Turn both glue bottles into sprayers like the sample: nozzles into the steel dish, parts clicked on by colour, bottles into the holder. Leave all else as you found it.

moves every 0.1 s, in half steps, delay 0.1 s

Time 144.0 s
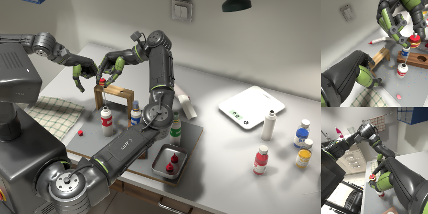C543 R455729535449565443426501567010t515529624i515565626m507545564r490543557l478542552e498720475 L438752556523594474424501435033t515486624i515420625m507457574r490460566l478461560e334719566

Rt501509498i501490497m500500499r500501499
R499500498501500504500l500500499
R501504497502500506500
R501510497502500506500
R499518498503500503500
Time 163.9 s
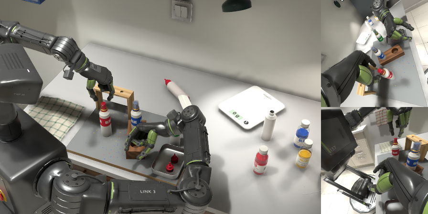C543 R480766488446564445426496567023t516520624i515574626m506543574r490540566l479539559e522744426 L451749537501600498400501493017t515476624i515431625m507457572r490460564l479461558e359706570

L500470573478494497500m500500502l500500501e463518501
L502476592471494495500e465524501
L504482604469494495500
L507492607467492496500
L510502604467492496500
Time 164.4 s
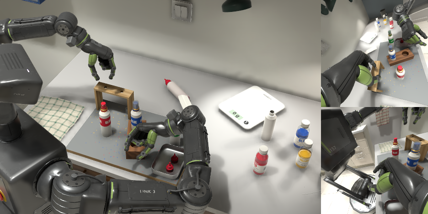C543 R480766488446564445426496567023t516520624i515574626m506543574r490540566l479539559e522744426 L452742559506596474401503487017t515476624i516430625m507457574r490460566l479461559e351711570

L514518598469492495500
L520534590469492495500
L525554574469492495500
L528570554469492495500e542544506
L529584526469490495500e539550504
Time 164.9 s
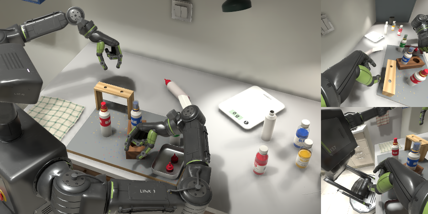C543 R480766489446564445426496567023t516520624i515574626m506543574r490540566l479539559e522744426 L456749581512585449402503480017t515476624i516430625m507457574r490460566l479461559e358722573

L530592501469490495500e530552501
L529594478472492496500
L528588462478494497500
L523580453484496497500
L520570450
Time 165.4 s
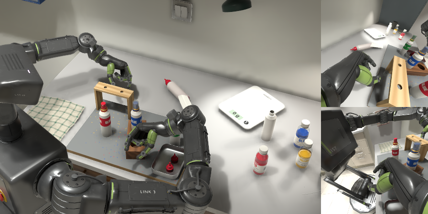C543 R480766489446564445426496567023t516520624i515574626m506543574r490540566l479539559e522745426 L465776579521566428404501473017t515476624i516430625m507457574r490460566l479461559e366736573

L515552460
L511530474500500500500
L504512486
hold
hold
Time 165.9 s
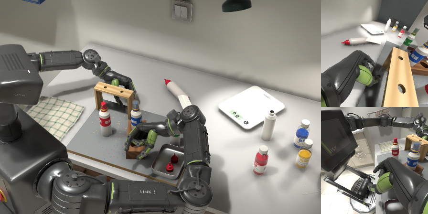C543 R480766488446564445426496567023t516520624i515574626m506543574r490540566l479539559e522745426 L469786572521565427404500472017t515476624i516430625m507457574r490460566l479461559e367744572

hold
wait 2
L499500498496496499500t500503500i500498500
L499500496490490501500
L498502492484484501500t500502500
L497504490479480500500
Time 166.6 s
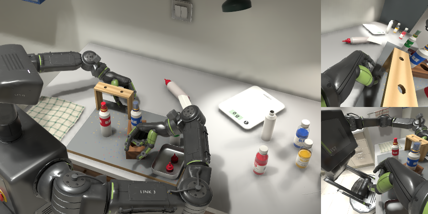C543 R480766488446564445426496567023t516520624i515574626m506543574r490540566l479539559e522745426 L469786571525561425405499467021t515478624i516428625m507457574r490460566l479461559e366744572

L498506488479480500500
L502504487482482502500
L505504482488488502500
L507502481494492500500
L505502484
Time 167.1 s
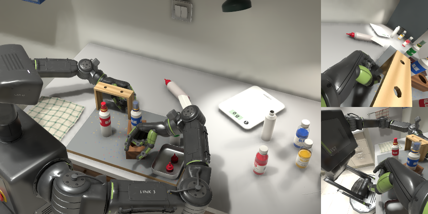C543 R480766488446564445426496567023t516520624i515574626m506543574r490540566l479539559e522745426 L470788567537549421411492454021t515478624i516428625m507457574r490460566l479461559e361747571

L503500489
L502498493
L501498496
hold
Lt500495500i499504500
hold
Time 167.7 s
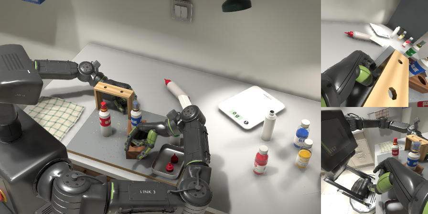C543 R480766488446564445426496567023t516520624i515574626m506543574r490540566l479539559e522745426 L471788566538548421412492453021t515478624i516428625m507457574r490460566l479461559e361747571

Lt500495500i500504500
Lt500496500i500505500
Lt500496500i500505500
Li500505500
Lt500496500i501505500
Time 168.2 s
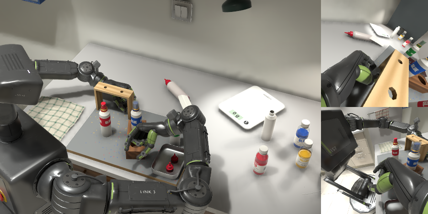C543 R480766488446564445426496567023t516520624i515574626m506543574r490540566l479539559e522745426 L471788566538548421412492453011t515471624i515434625m507457574r490460566l479461559e361747571

Lt500499500i500502500
Lt500494498i501507498m500500498r500500499l500500499
Lt501489496i502511496m500500497r500500497l501500497
Lt501488496i502512496m500500497
Lt501487496i502512496m500500497r500500497l501499497
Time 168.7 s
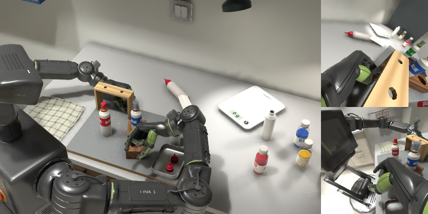C543 R480766488446564445426496567023t516520624i515574626m506543574r490540566l479539559e522745426 L471788566538548421412492453008t515470624i516438625m507457573r490460564l479461558e361747571

Lm500500497r500500497l501499497
Lm500500497
Li501513496m500500497r500500497l500500498
Lt501487496m500500497l500500498
Li502513496m500500497r500499497l500500498
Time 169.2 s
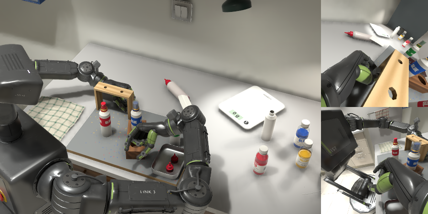C543 R480766488446564445426496567023t516520624i515574626m506543574r490540566l479539559e522745426 L471788566538548421412492453007t515469624i515438625m507457568r490460560l479460554e361747571

L497496503m500500497l500499498
L494494508
L491488518500502500500m500499498r499499499
L486478528498504501500
L482462537499512503500r500499499l500499499e512500498
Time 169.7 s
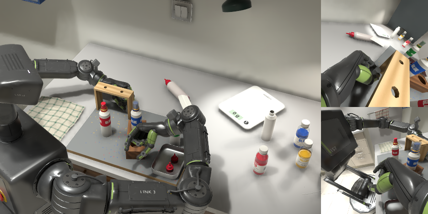C543 R480766488446564445426496567023t516520624i515574626m506543574r490540566l479539559e522745426 L470787568537548421412492454007t515469624i515438625m507456564r490459557l479459552e360747571

L482446543501520502500
L482430541501528502500
L480414536501534502500r499499499
L477406520501538502500
L476408497499540503500
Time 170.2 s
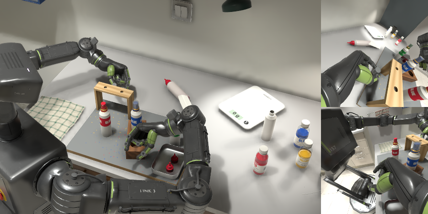C543 R480766489446564445426496567023t516520624i515574626m506543574r490540566l479539559e521744426 L464771579519548415404490473007t515469624i515438625m507455563r490458556l478458551e369743572

L478414469498540501500
L482428443497540499500e529468499
L485446421497542499500e520478498
L489462407496542499500e518488496
L489474399496540499500e516500497
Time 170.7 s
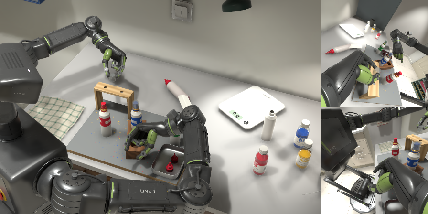C543 R480766489446564445426496567023t516520624i515574626m506543574r490540566l479539559e522744426 L458752571490547412401490506007t515469624i515438625m507455563r489457556l478458551e378734572

L488484397497538499500e513508496
L488494401499534498500e511506496
L485502412503528497500
L485502431503520497500
L488502456504510499500
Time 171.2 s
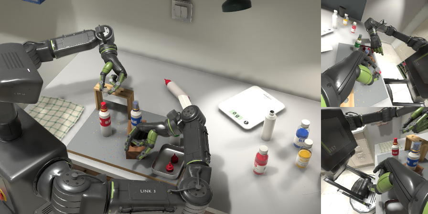C543 R480766488446564445426496567023t516520624i515574626m506543574r490540566l479539559e522744426 L454748544460546421409492540007t515469624i515438625m507455563r489457556l478458551e381734572

L493500477502504499500
hold
hold
hold
L499500498t502486496i502514495
L500502500
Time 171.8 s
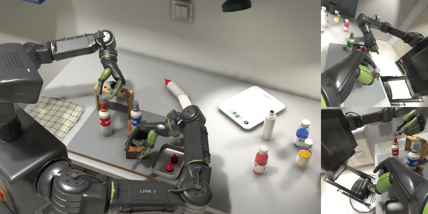C543 R480766488446564445426496567023t516520624i515574626m506543574r490540566l479539559e522744426 L453748536455548425412491547007t515469624i515438625m507455563r489457556l478458551e381735572

L500506500
L500510500t501485496
L500516500
L500520500
L499520498
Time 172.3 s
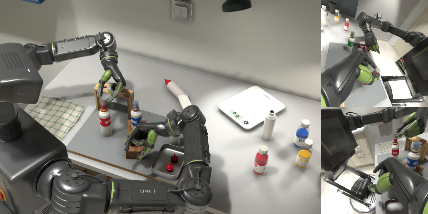C543 R480766488446564445426496567023t516520624i515574626m506543574r490540566l479539559e522744426 L453751537455548425412491547007t516469624i515438625m507455563r489457556l478458551e381736571

L499518498
L497514499
L497510499
L497504499501500497500
hold
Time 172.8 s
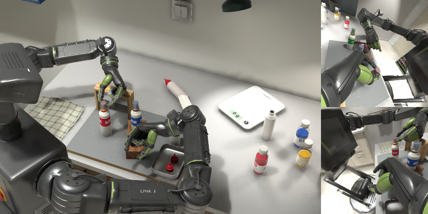C543 R480766488446564445426496567023t516520624i515574626m506543574r490540566l479539559e522744426 L453756536455548425412492547007t516469624i515438625m507455563r489457556l478458551e381739571

hold
Lt500492498i501507498
Lt499500500i500500501
Lt500502500i500498500
Lt500504500i500496500
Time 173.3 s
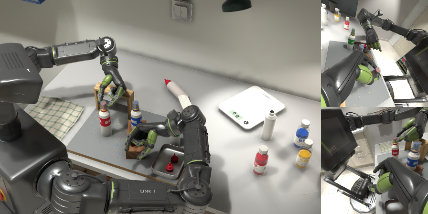C543 R480766488446564445426496567023t516520624i515574626m506543574r490540566l479539559e522744426 L453756537455549425412492547009t517470624i515437626m507455563r489457556l478458551e381739571

Lt500508500i500492500m500500502r500501502l500501501
Lt499507500m500501505r500502506l501502505
Lm499500506r500501505l500501504
Lm499500506l501502504
Lt499500500m500500506r500500502l501501504
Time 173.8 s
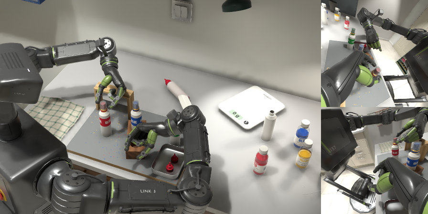C543 R480766488446564445426496567023t516520624i515574626m506543574r490540566l479539559e522744426 L453756536455549425412492547021t516478624i515429626m506456569r490459561l478460555e381739571

Lm500501504l501501504
Lm500500502r500500502
L498496501m500500501r500500502
Lr500500502
L496496501r500500502
L496492499
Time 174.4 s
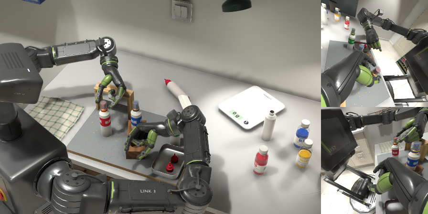C543 R480766488446564445426496567023t516520624i515574626m506543574r490540566l479539559e522744426 L453756537455549425412492547021t515478624i515428626m506457574r490459564l479461559e381739571

L496486499
L497476499502500499500r500501501
L498468501505500496500e497476503
L498464501512500492500
L498464501520498485500
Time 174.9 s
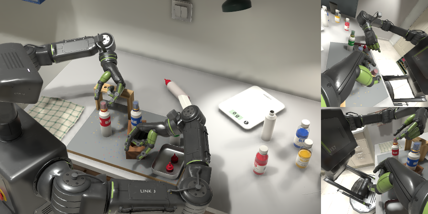C543 R480766488446564445426496567023t516520624i515574626m506543574r490540566l479539559e522744426 L452752537456551426412492547021t515478624i515428626m506457574r490460566l479461559e380736572

L498464501527498479500
L497466503529498478500
L497470503531500478500
L494476502531500478500
L489484499531498478500
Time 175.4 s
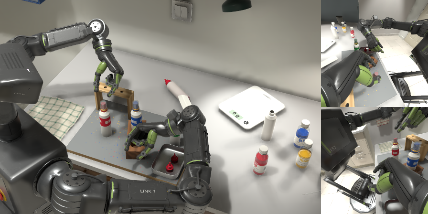C543 R480766488446564445426496567023t516520624i515574626m506543574r490540566l479539559e522744426 L452744539468574441410496544021t515478624i515428626m506457574r490460566l479461559e375728573

L482496497531498478500
L480506496531498478500e453484502
L481514493530498476500
L481516493529500478500
L483518493527500479500
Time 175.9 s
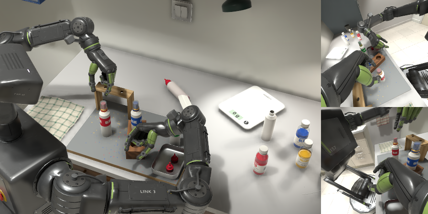C543 R480766488446564445426496567023t516520624i515574626m506543574r490540566l479539559e522744426 L449745539486593467409502542021t515478624i515428626m506457574r490460566l479461559e364723573

L485514492524498482500
L487510493517498488500
L492508496510500493500
L497512499
L499516498
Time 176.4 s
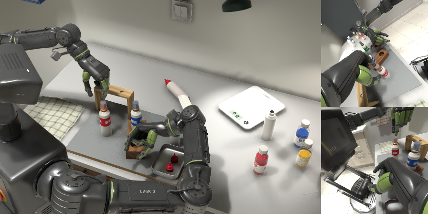C543 R480766488446564445426496567023t516520624i515574626m506543574r490540566l479539559e522744426 L446749538499599485410506543021t515478624i515428626m506457574r490460566l479461559e356724573

L499518498
L497522499
L497530499
L496534501i499499500
L496540501i499498501
